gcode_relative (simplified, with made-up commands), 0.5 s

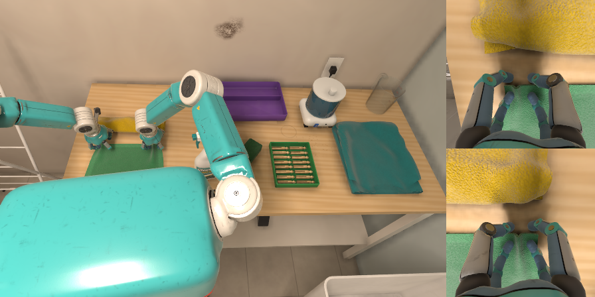R 493 -59 19, 26 -3 -97, -77 -60 -19, 33, tips 0 -23 123, 25 0 123, 0 24 123, -27 0 123. L 520 139 19, 25 -4 -97, 58 -79 18, 35, tips 0 25 123, 25 0 123, 0 -24 123, -27 0 123. Base. Camera -204 -152 992, 54 -15 -83, -18 -98 7

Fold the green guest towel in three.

T1 G91 G1 X-4.6 Y4.5 Z-1.0 A0.0 B0.0 C0.0 S17.0
T1 M100 (thumb) 0.0 7.8 0.0
T1 M100 (index) -8.0 0.0 0.1
T1 M100 (middle) 0.0 -6.7 0.3
T1 M100 (ring) 5.2 0.0 0.2
T2 G91 G1 X-4.8 Y-3.5 Z-1.6 A0.0 B0.0 C0.0 S19.3
T2 M100 (thumb) 0.0 -7.9 0.0
T2 M100 (index) -7.0 0.0 0.1
T2 M100 (middle) 0.0 6.4 0.0
T2 M100 (ring) 4.9 0.0 0.1
